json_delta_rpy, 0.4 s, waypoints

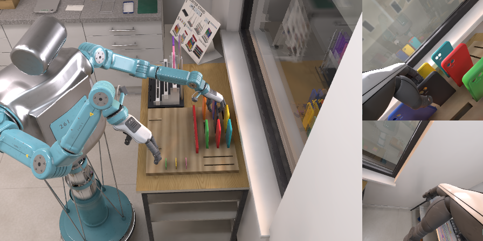R 538 -73 607, 0 0 -100, 100 0 0, 96, tips 15 -12 123, 21 106 124, 4 106 125. L 463 596 149, 3 2 -100, -86 -51 -4, 27, tips 15 -26 125, 21 -68 125, 4 -68 125. Base. Camera 989 -552 1466, -36 56 -75, 84 54 0

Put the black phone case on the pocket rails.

{"left": {"position": {"x": 1.0, "y": 0.1, "z": 0.9}, "grip": 0.18, "thumb": {"thumb_x": 0.5, "thumb_y": -8.5, "thumb_z": -1.0}, "index": {"index_x": 1.0, "index_y": 4.5, "index_z": 0.0}, "middle": {"middle_x": -1.0, "middle_y": 3.0, "middle_z": 1.0}}, "base": {"forward": -0.1, "left": 0.1, "turn_left": 0.0}}
